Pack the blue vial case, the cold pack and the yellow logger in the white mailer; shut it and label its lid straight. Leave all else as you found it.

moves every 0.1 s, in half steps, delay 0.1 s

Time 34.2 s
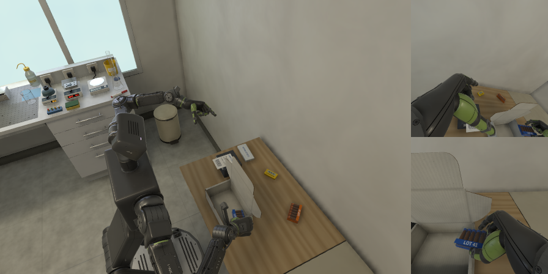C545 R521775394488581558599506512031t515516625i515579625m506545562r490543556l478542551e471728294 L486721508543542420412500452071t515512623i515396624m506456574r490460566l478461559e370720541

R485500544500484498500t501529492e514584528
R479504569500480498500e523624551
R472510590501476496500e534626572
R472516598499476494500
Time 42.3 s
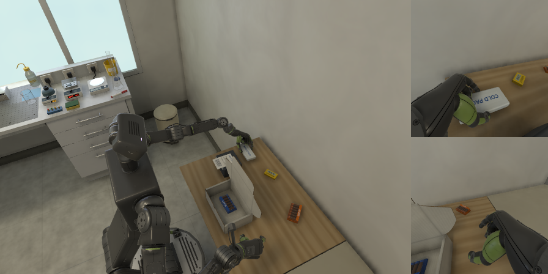C545 R533773372507575566599500489041t515509624i515585626m506543574r490540566l479539560e447748293 L545796519521574436405500469034t516487625i514420625m506455563r490457556l478458551e441756518

L488472497
L477444492502500500500e463492534
L456426495
L436420499502502500500
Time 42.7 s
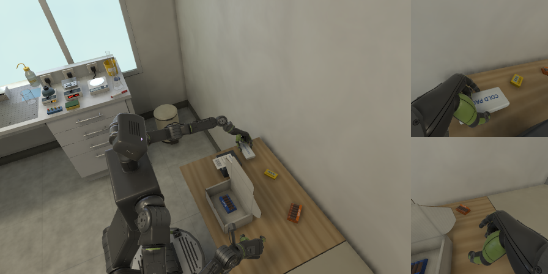C545 R533773372507575566599500489041t515509624i515585626m506543574r490540566l479539560e447748293 L544791519521575437405500469034t516487625i514420625m506455563r490457556l478458551e437755521

L424424500502502500500
L417430496502504500500
L412442489502504500500
L408454480502504500500
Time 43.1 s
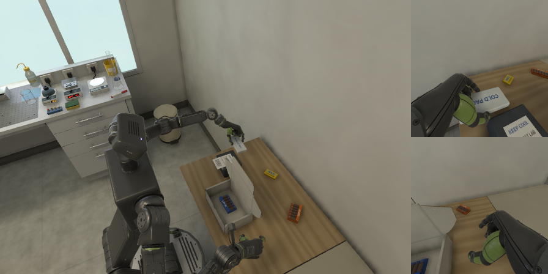C545 R533773372507575566599500489041t515509624i515585626m506543574r490540566l479539560e447747293 L526774518520577439404501470034t516487625i514420625m506455563r490457556l478458551e416752534

L408470463502504500500
L411484450504506501500
L421496434e430482516
L431504421504504501500
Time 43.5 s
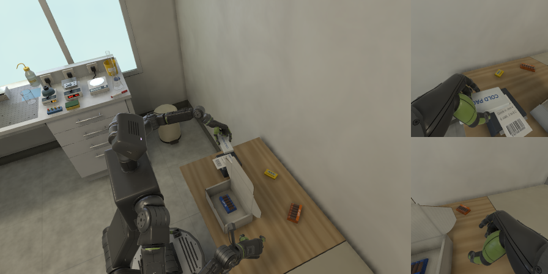C545 R533773372507575566599500489041t515509624i515585626m506543574r490540566l479539560e447747293 L509769510518578440404501473034t516487625i514420625m506455563r490457556l478458551e403750538

L443510412
L455510407504500501500
L464510401
L473508399503498503500
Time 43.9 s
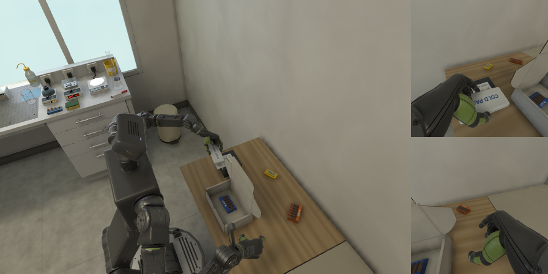C545 R533773372507575566599500489041t515509624i515585626m506543574r490540566l479539560e447748293 L497771492517580443404501474034t516487625i514420625m506455563r490457556l478458551e394748539

L484506395503498503500
L494502396504496501500t501470493i505529493
L503500396504494501500
L511500396503494503500
